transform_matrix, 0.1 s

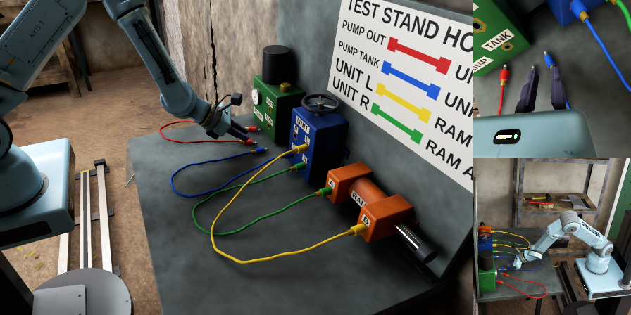R 643 -54 67, 76 -28 -59, -34 -94 0, 22. Base. Camera 372 -734 551, 27 75 -60, 93 -36 -2
matrix: 0.550 -0.345 0.760 0.643 -0.204 -0.939 -0.278 -0.054 0.810 -0.002 -0.587 0.067; gripper: 0.022
base: 0.000 0.000 0.000

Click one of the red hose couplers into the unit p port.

matrix: 0.515 -0.468 0.718 0.632 -0.269 -0.884 -0.383 -0.014 0.814 0.004 -0.581 0.061
